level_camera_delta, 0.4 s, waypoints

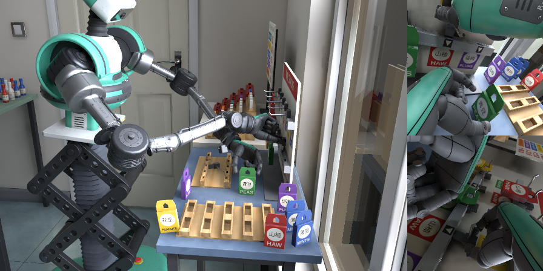R 256 426 1162, 90 42 -8, 8 2 100, 7, tips 15 32 124, 16 62 125, 6 45 62, -10 43 56, -22 42 51. L 144 524 1130, -16 48 -87, -98 1 18, 39, tips 15 -10 125, 15 -84 126, 6 -44 74, -10 -40 66, -21 -39 60. Base. Camera 583, 0 33 94, 100 0 0

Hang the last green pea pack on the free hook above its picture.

R500511500500500500493t501512496i502487496m500500500r500500500l500500500 L500500500500500500508t500506500i500495500m500500500r500500499l500500500
